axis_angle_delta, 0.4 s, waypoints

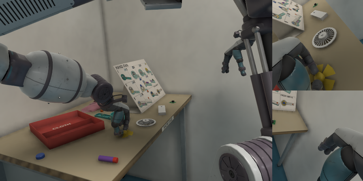R 496 -339 188, 0 0 -100, 100 0 0, 119, tips 21 -14 152, 30 130 154, 6 130 155. L 377 287 4, 1 0 -100, -85 53 -1, 6, tips 24 -37 133, 27 -72 135, 9 -54 86. Base. Camera -432 378 358, 96 -20 -21, -22 -97 -8

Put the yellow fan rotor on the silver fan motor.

right position: 0.0 0.0 0.0; thumb: 0.0 0.0 0.0; index: 0.0 0.0 0.0
left position: 2.0 0.0 3.0; rotation: 0.00 0.00 1.00 4.0; gripper: 0.3; thumb: 0.0 -0.1 -0.1; index: 0.0 0.3 -0.1; middle: 0.0 0.0 -0.5
base: 0.0 0.0 0.0
